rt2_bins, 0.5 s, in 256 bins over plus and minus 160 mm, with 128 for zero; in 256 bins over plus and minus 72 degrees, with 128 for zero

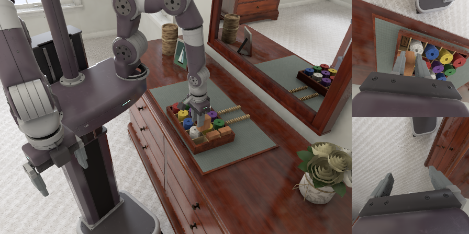R 319 -263 361, 0 0 -100, 0 100 0, 94. L 310 302 152, 3 6 -100, -95 32 -1, 28. Base. Camera 761 -384 877, -48 58 -65, 76 65 2

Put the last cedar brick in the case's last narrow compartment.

0 128 128 128 128 128 128 0 136 108 111 130 129 121 195 128 128 128
